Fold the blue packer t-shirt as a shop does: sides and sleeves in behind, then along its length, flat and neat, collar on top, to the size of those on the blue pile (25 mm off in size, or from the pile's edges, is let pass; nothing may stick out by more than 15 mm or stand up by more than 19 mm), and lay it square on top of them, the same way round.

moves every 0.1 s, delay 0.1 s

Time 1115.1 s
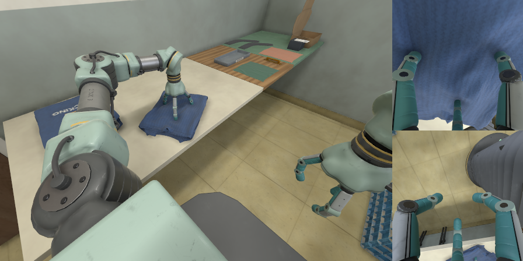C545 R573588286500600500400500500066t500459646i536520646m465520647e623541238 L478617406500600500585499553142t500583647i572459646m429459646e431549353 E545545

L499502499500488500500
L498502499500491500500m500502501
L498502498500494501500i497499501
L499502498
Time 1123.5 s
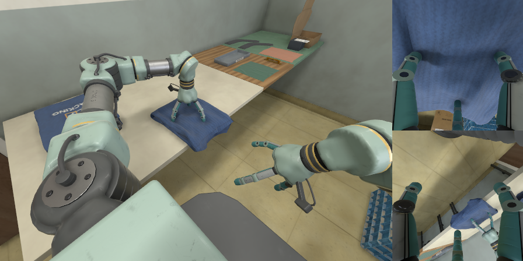C545 R548601307460585534425449542142t500418647i571541646m429541647e616580244 L493617392500600500499500600142t500582646i571459647m429459646e433551354 E545545

R484512514507505513500
R483512514507506514500
R483512514508506513500
R483513513508506513500
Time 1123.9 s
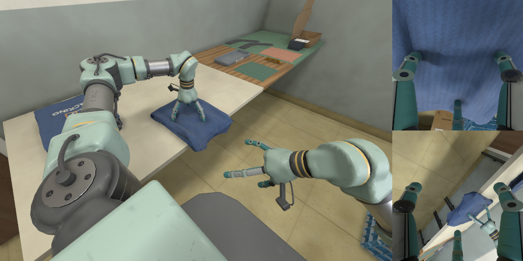C545 R541605313450575543438434542142t500418647i571541646m429541647e611594241 L493617392500600500499500600142t500582646i571459647m429459647e433551354 E545545

R483513514508506513500 Li498501501
R483513514507506514500
R483512515507505513500
R483511515508505513500
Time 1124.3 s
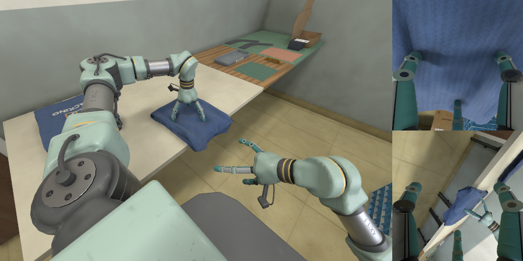C545 R535610318442562553453421540142t500418647i571541646m429541647e603609237 L493617392500600500499500600142t500582646i571459647m429459647e433551354 E545545

R482511516508504511500
R481512516509502510500
R481511517509501509500 Lm500500499
R481512517509500509500
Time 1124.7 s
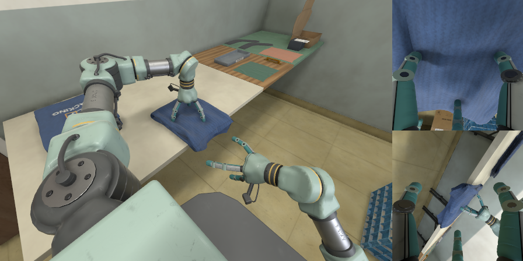C545 R528614325437548561466412533142t500418647i571541646m429541647e592620234 L493617392500600500499500600142t500582646i571459647m429459647e434551354 E545545

R481511517509500509500
R481511517508500509500
R482509516508500508500 Li498500500
R483508514507500507500
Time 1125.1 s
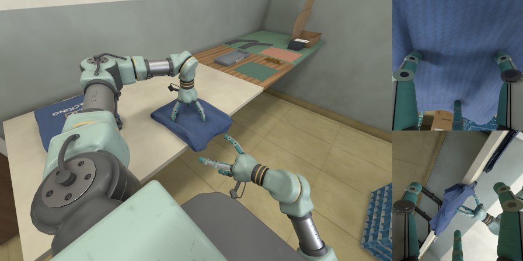C545 R521618331432534565476406524142t500418647i571541646m429541647e581628232 L493617392500600500499500600142t500582646i571459647m429459646e434551354 E545545

R485507513507501506500e483507501
R487507511506501506500e491503502 Lm500501501
R489506510505500505500e496500503
R491504508504500504500e497499504
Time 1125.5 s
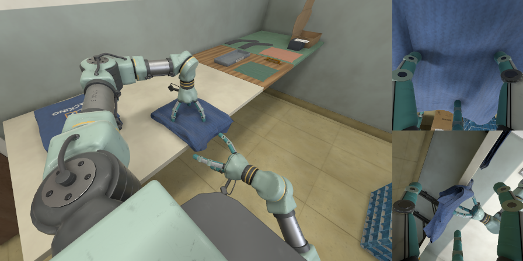C545 R516621336430523568483403516142t500418647i571541646m429541647e575631232 L493617392500600500499500600142t500582646i571459646m429459646e434551354 E545545

R493503506503500503500e498498504 Li498500501
R494502505502500503500e500498503
R496501502502500502500
hold
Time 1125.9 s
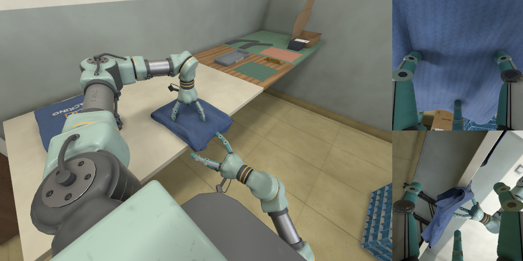C545 R513622339429518568487402513142t500418647i571541646m429541647e574631233 L493617392501600500499500600142t500582646i571459646m429459647e434551354 E545545

Li498501501
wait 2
Li498500502
Lm501500500
R501498499 Lt500498501
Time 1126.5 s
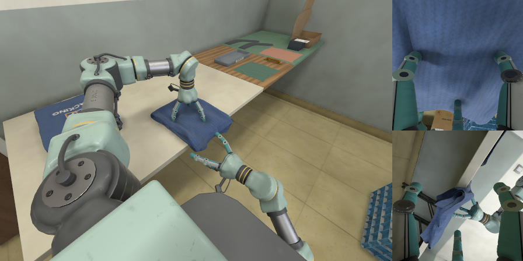C545 R513622339429517568488401512142t500418647i571541646m429541647e574631233 L493617392501600500499500600142t500582646i571459647m429459647e434551354 E545545

hold
L499502498m499500500
Li497500500
R500499499
L499501498
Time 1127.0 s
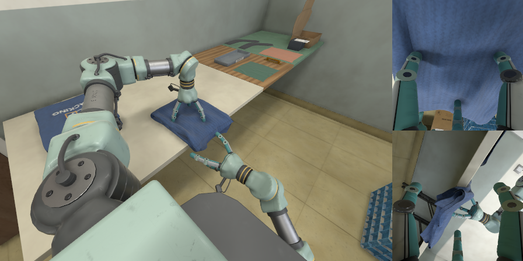C545 R513622339429517568488401512142t500418647i571541646m429541647e574631233 L493617392500600500499500600142t500582647i571459647m429459647e434551354 E545545

Lt500499500
hold
L500502498i498501500
Lm501500500
hold
Lt500498501i498501501
hold
Li498500501
hold
Lt500497501
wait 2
R499498500
R497498501 L499501498i498501502
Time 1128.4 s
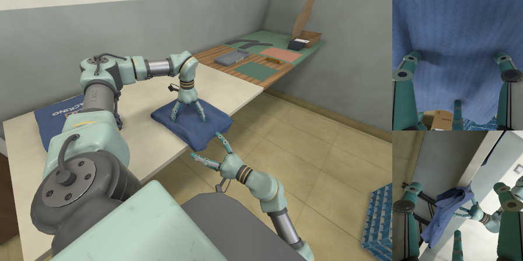C545 R513622339429517568488401512142t500418647i571541646m429541647e574631233 L493617392501600500499500600142t500582647i571459646m429459646e434551354 E545545

R494498504
R492499507e499495510
R490499509 Lt500497501
R488498510
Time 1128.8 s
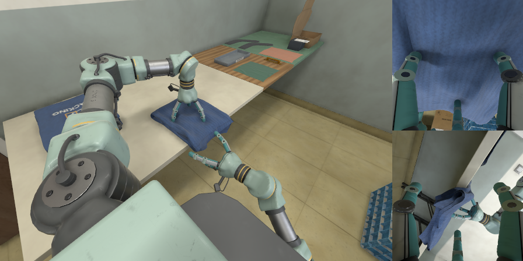C545 R512622341429517568488401512142t500418647i571541646m429541647e573630235 L493617392500600500499500600142t500582647i571459647m429459646e434551354 E545545

R487498510
R487498511e495493515 Lm500501500
R487498511
R488498511 Li498501500
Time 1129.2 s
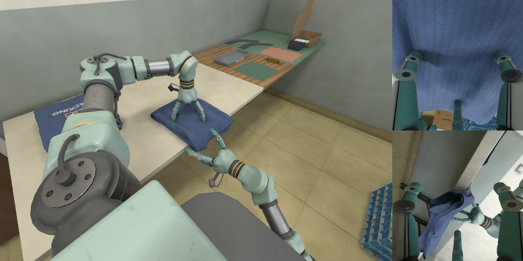C545 R507622345429517568488401512142t500418647i571541646m429541647e571628241 L493617392500600500499500600142t500581647i571459647m429459646e434551354 E545545

R488498510 Lt500497502
R488498510e494492514 Lm500500501
R488498510e497490515
R488498510e498489515 Lt500497501
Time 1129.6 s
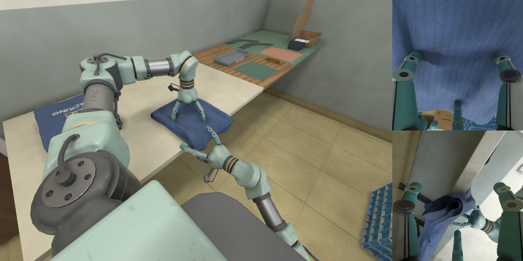C545 R503622349429517568488401512142t500418647i571541646m429541647e568626243 L493617392500600500499500600142t500581647i571459647m429459646e434551354 E545545

R491499509499500499500
R493499506 Lt500498500
R495498504
Lt500499500m500501500
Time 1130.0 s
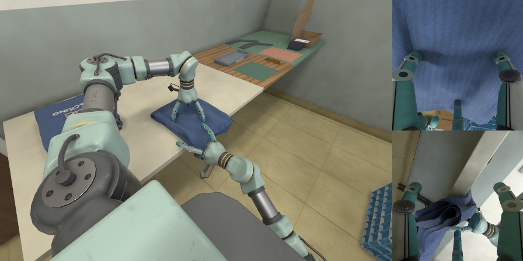C545 R500622352429518568487402512142t500418647i571541646m429541647e567623248 L493617392501600500499500600142t500581647i571459646m429459647e434551354 E545545

hold
hold
R501498498t500505500i495497500m505497500
Rt500512500i489494500m511494500
R501498498i490494500m510494500 Li499500501m500500499
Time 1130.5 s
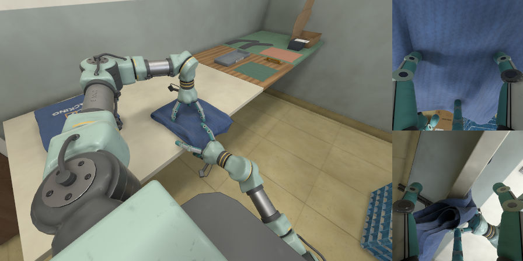C545 R499622353429518568487402513141t500421647i568539647m432539647e567623248 L493617392501600500499500600142t500582647i571459646m429459647e434551354 E545545

R501497497t500509500i490494500m509495500
R502497497t500506500i490494500m509495500
R502497497501500501500t500506500i490494500m509495500
R502497497t500506500i490494500m509495500
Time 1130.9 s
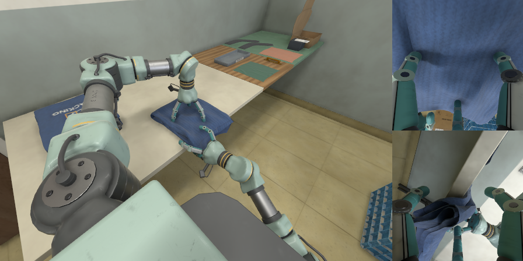C545 R499622352429518568487402513113t500433647i554532647m444532647e567623248 L493617392501600500499500600142t500582647i571459647m429459646e434551354 E545545

R502496497t500506500i490494500m509495500
R502496497t500507500i490494500m510494500 Lt500498501
R501496497t500508500i490494500m510494500
R501496497t500509500i490494500m510494500
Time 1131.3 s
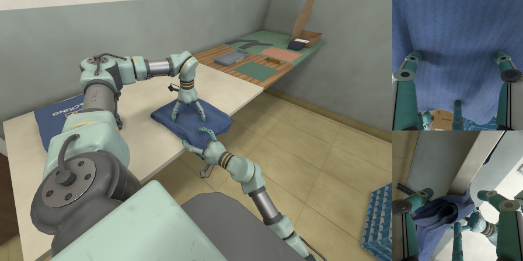C545 R500621352429517568488401512087t500443647i541524647m457525647e568624247 L493617392500600500499500600142t500582647i571459647m429459646e434551354 E545545

R501496498t500509500i496497500m509494500 Lm501500501
R502496498t500508500i496497500m504497500
R502496498t500509500i497499500m504498500
R501496497t500502499i496498499m504498499 Li498501500
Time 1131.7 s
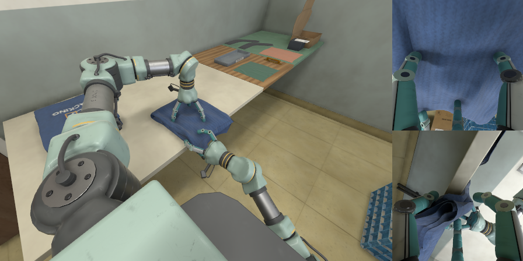C545 R501620351429517568488401512070t500453647i536520647m464520647e569624247 L493617392500600500499500600142t500582647i571459647m429459647e434551354 E545545

R501496497t500510498i485492496m516491496
R501496497t500505500i499500500m501500500
R501496497t500505500
R501496498t500504500i496498500m504498500
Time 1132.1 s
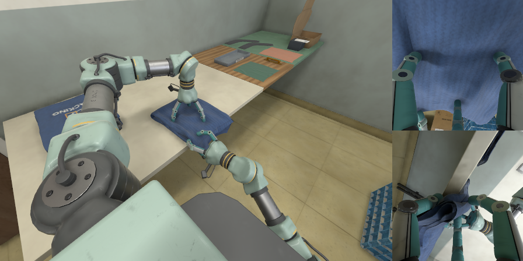C545 R501619351429517568488401512057t500460647i530518646m470518646e569624247 L493617392501600500499500600142t500582647i571459646m429459647e434551354 E545545

R501496498t500501500i504502500m497502500
R502496498i503501500
R502496497 Lt500499500
R501495497t500499500
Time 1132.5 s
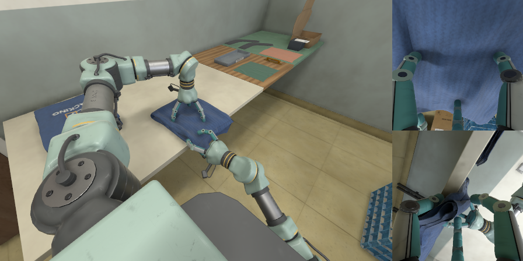C545 R502618350429517568488401512059t500462646i533519646m468519646e570624246 L493617392501600500499500600142t500582647i571459646m429459647e434551354 E545545

hold
R500496498 Lm500501500
hold
R501497499 Lt500498501
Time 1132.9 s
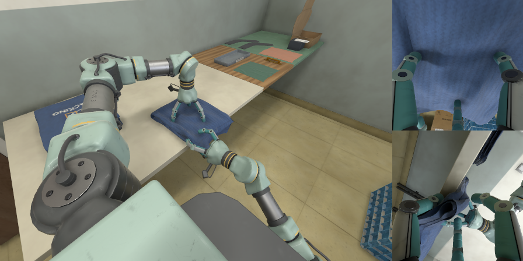C545 R502617350429517568488401512061t500461646i533519646m467519646e570624246 L493617392501600500499500600142t500582646i571459646m429459647e434551354 E545545

Li499500501
hold
Lt500497501
hold
Li498501501
hold
Rt500505500i496498500m504498500
hold
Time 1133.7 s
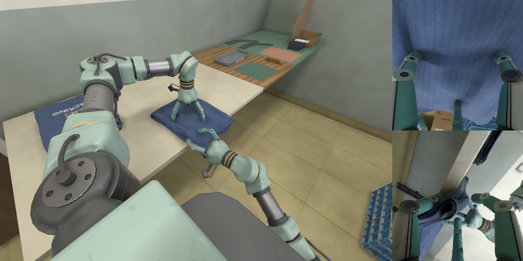C545 R502617350429517568488401512061t500461646i533519646m467519646e570623247 L493617392501600500499500600142t500581647i571459647m429459646e434551354 E545545

Rt500505500 Lm500500501
Rt500505500i496498500m503498500 Lt500497502
Rt500505500m503498500 Lm501500501
Rt500505500i496498500m503498500 L500502498
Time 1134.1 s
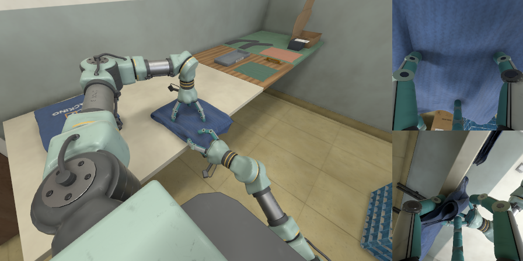C545 R502617350429517568488401512051t500467646i529517646m471517646e570623247 L493617392500600500499500600142t500581647i571459647m429459647e434551354 E545545

Rt500505500i497498500m503498500 Lt500497501
Rt500505500i497498500m503498500
Rt500505500i497498500m503498500 L499502498t500498500m500500499
Rt500505500i497498500m503498500 Li498500501
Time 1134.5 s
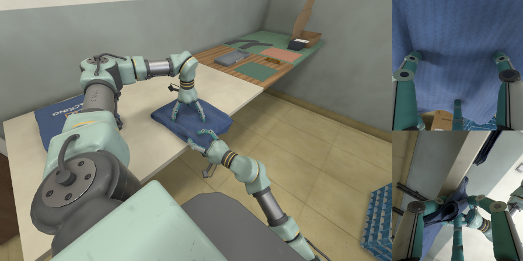C545 R502617350429517568488401512040t500474646i525515646m475515646e570623247 L493617392501600500499500600142t500581647i571459647m429459647e434551354 E545545

Rt500505500i497498500m503498500 Lt500499500
Rt500505500i497498500m503498500
Rt500505500i496498500m503498500
Rt500505500m503498500
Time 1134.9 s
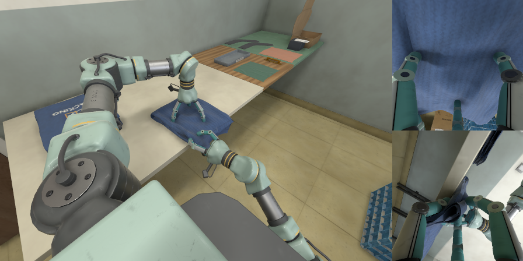C545 R502617350429517568488401512031t500480647i522512646m478513646e570623247 L493617392500600500499500600142t500582647i571459647m429459646e434551354 E545545

Rt500505500i496498500m503498500
Rt500505500i496498500m503498500
Rt500505500i496498500m503498500
Rt500505500i496498500m504498500
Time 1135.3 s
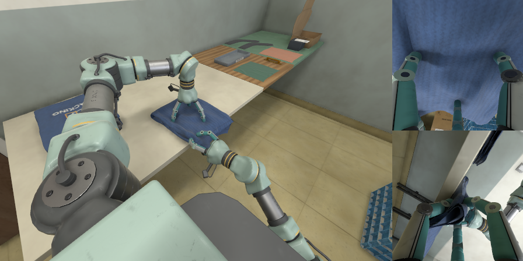C545 R502617350429517568488401512023t500485647i518511646m481511646e570623247 L493617392500600500499500600142t500582647i571459647m429459646e434551354 E545545

Rt500505500i496497500
Rt500506500i496497500m504498500 Li498501500m500501501
Rt500506500i495497500m504497500
Rt500507499i495497499m505497500 Lt500498501
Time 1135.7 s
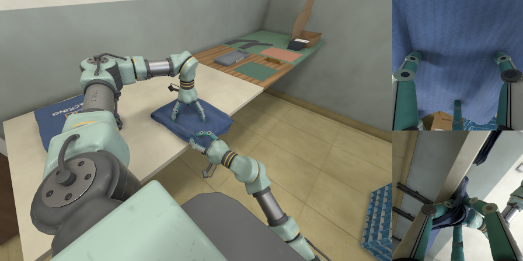C545 R502617350429517568488401512016t500489647i515509647m483510647e570623247 L493617392500600500499500600142t500582647i571459647m429459646e434551354 E545545

Rt500508499i494496499m505497500
Rt500503499i493495499m506496499
Rt500502498i495496498m507495498
Ri497497498m506496498
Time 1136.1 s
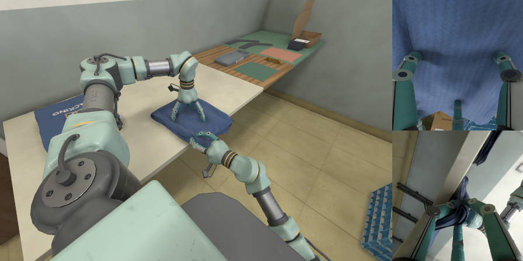C545 R502617350429517568488401512012t500491649i513509649m485509649e570623247 L493617392501600500499500600142t500582647i571459646m429459647e434551354 E545545

Rt500512494i489492493m511493494
Rt500519491i481488488m519489488
Rt500524487i475485483m525486483
Lm500500499
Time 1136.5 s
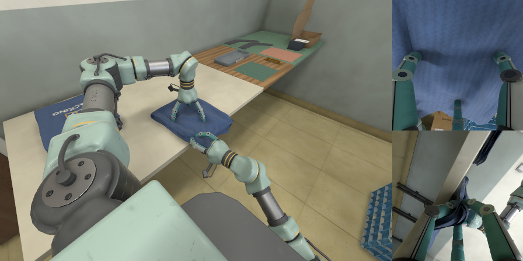C545 R502617350429517568488401512008t500493648i511509648m488509648e570623247 L493617392501600500499500600142t500582647i571459646m429459647e434551354 E545545

Li499501502
R500498498m523485484
hold
R500497498 Li498501501
hold
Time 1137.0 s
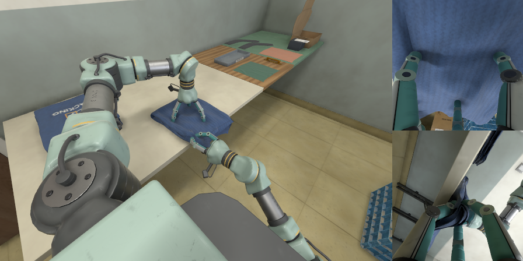C545 R502617350429517568488401512008t500494648i511510648m488509648e570623246 L493617392500600500499500600142t500582647i571459647m429459646e434551354 E545545

Lt500499501m500501501
R500497499 Li498500500
Lt500499500
R500497498
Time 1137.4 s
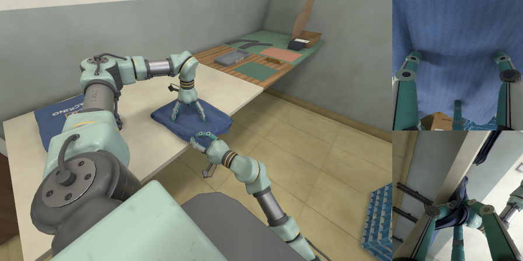C545 R502617350429517568488401512008t500494648i511509648m488509648e570623247 L493617392500600500499500600142t500582647i571459647m429459647e434551354 E545545

hold
R501497498
hold
Lm501501500
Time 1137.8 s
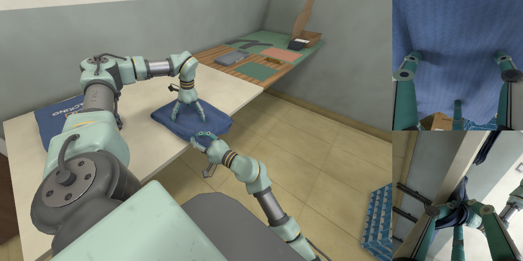C545 R502616350429517568488401512008t500494648i511509648m488509648e571623246 L493617392500600500499500600142t500582646i571459647m429459647e434551354 E545545

Li499500500
R500498499
hold
hold
Lt500498501
Li498501501
hold
hold
Lt500498501m500500501
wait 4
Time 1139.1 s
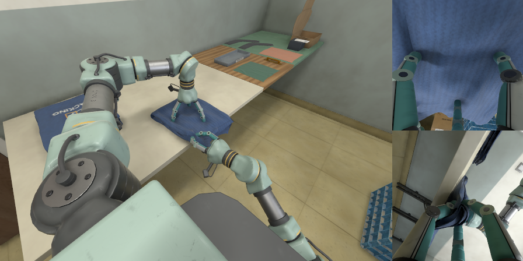C545 R502616350429517568488401512008t500494648i511510648m488509648e571623247 L493617392501600500499500600142t500582647i571459646m429459647e434551354 E545545

hold
hold
hold
hold
Lm500501499
Lt500499500
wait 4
Lt500498501i498500502m501501501
hold
L499499499
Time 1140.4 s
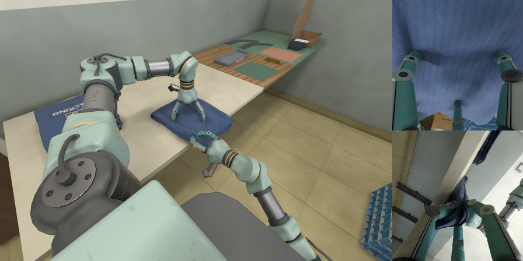C545 R502616350429517568488401512008t500494648i511510648m488509648e571623247 L493617392500600500499500600142t500582646i571459647m429459646e434551354 E545545

L499496499t500498501
L499493498t500498501i498501500
L500489498t500498501
L500485498
